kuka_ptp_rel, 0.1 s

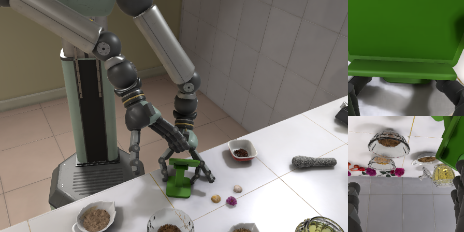R joints 93 -11 -119 65 -33 -24 45, 702 204 166, 66 34 -67, -49 87 -5, 126, tips 0 -75 145, 23 74 147, 0 74 147, -23 74 147. L joints 91 -14 144 91 37 -48 -93, 649 281 17, 72 -18 -67, -26 -96 -2, 64, tips 0 44 145, 23 -91 139, 0 -37 146, -23 -100 132. Torso joints 846. Camera 1257 88 718, -78 20 -60, 20 98 7

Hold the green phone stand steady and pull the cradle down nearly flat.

R: PTP_REL {A1 -0.27, A2 -0.07, A3 -0.14, A4 -0.33, A5 0.26, A6 0.06, A7 -0.20}
L: PTP_REL {A1 -0.20, A2 0.09, A3 0.10, A4 -0.22, A5 -0.20, A6 0.00, A7 0.06}
L: GRIP(48.9)
L: SET_index({index_x 0.0, index_y 1.6, index_z 1.3})
SET_torso({t1 1.8})
